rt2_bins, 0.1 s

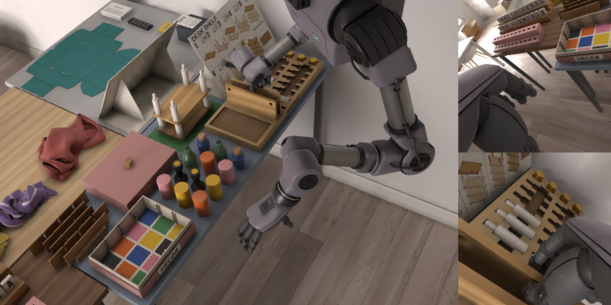R 74 -421 109, 10 8 -99, -80 -59 -13, 4, tips 14 37 124, 21 57 125, 5 57 124, -11 40 64, -27 37 57. L 333 301 322, -6 7 -100, -99 13 7, 96, tips 15 12 123, 26 -105 124, 5 -106 125, -16 -106 122, -40 -102 103. Base. Camera 564 931 1377, -17 -65 -75, -93 35 -9

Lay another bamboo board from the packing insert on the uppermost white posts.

0 128 128 130 128 128 128 255 128 128 128 128 128 128 128 128 128 128 128 127 128 128 128 128 128 128 128 128 128 0 128 128 128 128 128 128 128 128 128 128 128 128 128 128 128 128 128 128
